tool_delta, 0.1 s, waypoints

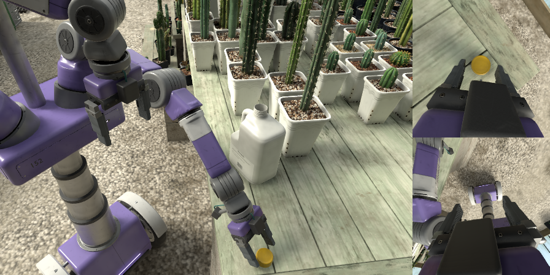R -166 375 463, 0 100 0, -62 0 -78, 94. L 152 761 390, 44 81 -39, -65 0 -76, 70. Camera 793, 0 66 75, 100 0 0

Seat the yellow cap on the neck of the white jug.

L500500509500500501500
